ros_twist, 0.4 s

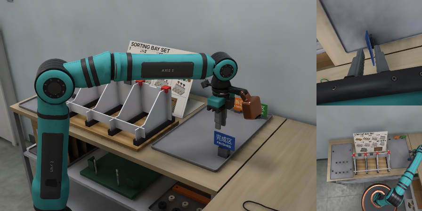R 456 -513 137, 1 1 -100, 97 -24 0, 22. Base. Camera -730 -896 827, 79 42 -44, 45 -89 -5

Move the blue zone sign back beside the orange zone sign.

twist: {linear: {x: -0.007, y: -0.019, z: -0.008}, angular: {x: 0.00, y: 0.00, z: 0.00}}
gripper: {position: 0.022}
cmd_vel: {linear: {x: 0.000, y: 0.000}, angular: {z: 0.000}}
